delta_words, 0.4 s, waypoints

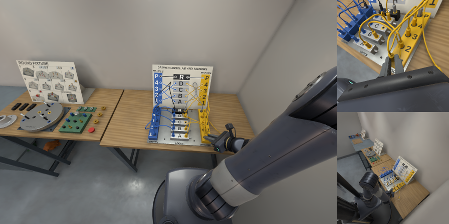R 225 595 301, -47 66 59, 78 0 62, 13. Base. Camera 663, 0 78 63, 100 0 0

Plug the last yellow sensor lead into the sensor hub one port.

R down 6 tipaway 0 close 12 B500500500
